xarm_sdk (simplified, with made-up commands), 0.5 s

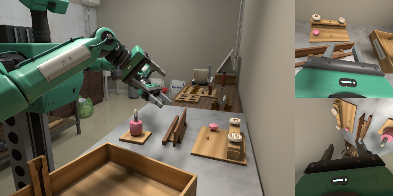R 615 -133 1083, 60 54 -59, -70 0 -71, 70. L 620 42 952, 80 -39 -44, -41 -91 7, 60. Base. Camera 787 -778 1206, -28 92 -26, 96 29 0
right.set_servo_cartesian([615.5, -132.9, 1082.6, -129.7, 22.4, -65.6])
right.set_gripper_position(544)
left.set_servo_cartesian([619.6, 42.2, 952.0, 170.8, -63.3, -15.9])
left.set_gripper_position(461)
base.move(0.0, 0.0, 0.0)

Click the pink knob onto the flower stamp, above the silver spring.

right.set_servo_cartesian([615.4, -133.0, 1082.3, -129.7, 22.4, -65.6])
left.set_servo_cartesian([707.8, 81.2, 936.3, 177.4, -44.9, -9.5])
base.move(0.0, -0.2, 0.0)
